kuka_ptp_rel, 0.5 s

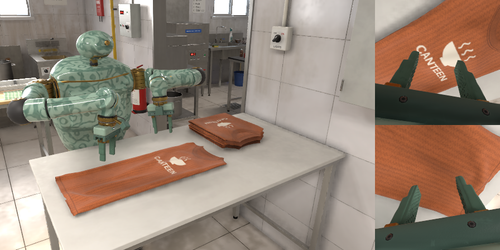R joints 107 30 -85 96 -133 125 -13, 535 -141 133, 1 -8 -100, 57 -82 7, 56. L joints 111 44 -89 125 124 -110 72, 458 160 134, 17 0 -99, 69 72 12, 56. Torso joints 215. Base. Camera 1527 -550 652, -73 58 -36, 62 79 2

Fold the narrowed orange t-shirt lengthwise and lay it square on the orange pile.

R: PTP_REL {A1 -1.92, A2 -14.17, A3 0.88, A4 -19.91, A5 -0.42, A6 0.69, A7 10.43}
R: GRIP(59.7)
L: PTP_REL {A1 1.70, A2 -12.04, A3 -4.14, A4 -6.77, A5 -1.94, A6 4.92, A7 20.10}
L: GRIP(59.4)
